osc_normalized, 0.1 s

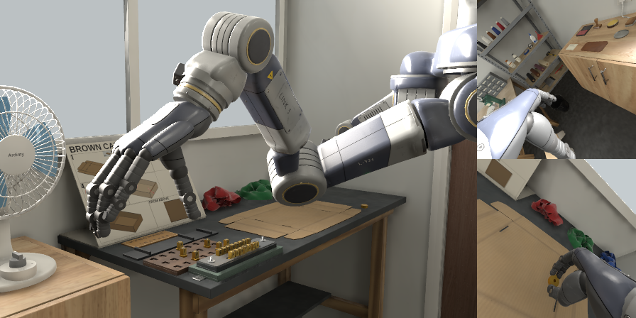R 316 -626 87, 0 0 -100, 85 -52 0, 17, tips 15 30 124, 24 61 125, 6 62 125, -10 42 56, -22 42 51. L 522 456 264, 0 0 -100, -77 -64 0, 96, tips 15 12 123, 21 -106 124, 4 -106 125, -13 -107 122, -28 -104 102. Base. Camera 337 976 406, 15 -98 -13, -99 -15 1

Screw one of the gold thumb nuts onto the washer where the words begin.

[0.067, 0.174, 0.000, 0.000, -0.005, 0.149, 0.96, 0.000, 0.000, 0.000, 0.000, 0.000, 0.000, 0.000, 0.000, 0.000, 0.000, 0.000, 0.000, 0.000, 0.000, 0.000, 0.000, 0.000, 0.000, 0.000, 0.000, 0.000, -1.00, 0.000, 0.000, 0.000, 0.000, 0.000, 0.000, 0.000, 0.000, 0.000, 0.000, 0.000, 0.000, 0.000, 0.000, 0.000, 0.000, 0.000, 0.000]
